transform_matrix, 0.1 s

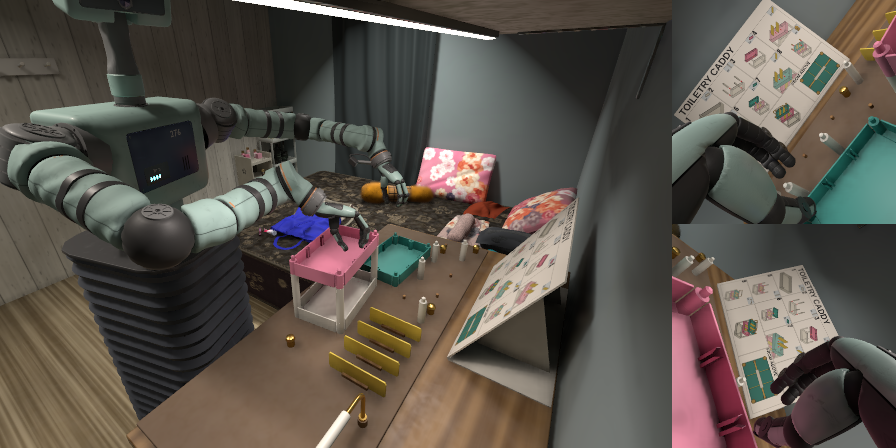R 531 31 1009, 32 -9 -94, 89 36 27, 23, tips 13 21 105, 18 57 105, 3 57 106. L 567 325 999, 8 -5 -100, -87 48 -9, 30, tips 13 -18 104, 17 -61 105, 3 -60 105. Base. Camera 716 -582 1374, -31 84 -44, 94 33 -2
right matrix: -0.316 0.892 0.324 0.531 0.928 0.362 -0.093 0.031 -0.200 0.271 -0.942 1.009; gripper: 0.023; thumb: 0.013 0.021 0.105; index: 0.018 0.057 0.105; middle: 0.003 0.057 0.106
left matrix: -0.484 -0.872 0.077 0.567 -0.875 0.482 -0.046 0.325 0.003 -0.090 -0.996 0.999; gripper: 0.030; thumb: 0.013 -0.018 0.104; index: 0.017 -0.061 0.105; middle: 0.003 -0.060 0.105
base: 0.000 0.000 0.000

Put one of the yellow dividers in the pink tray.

right matrix: -0.461 0.829 0.317 0.559 0.856 0.510 -0.090 0.015 -0.236 0.230 -0.944 1.002; gripper: 0.024; thumb: 0.013 0.021 0.104; index: 0.018 0.058 0.105; middle: 0.003 0.058 0.105
left matrix: -0.484 -0.872 0.077 0.567 -0.875 0.482 -0.045 0.325 0.002 -0.089 -0.996 0.999
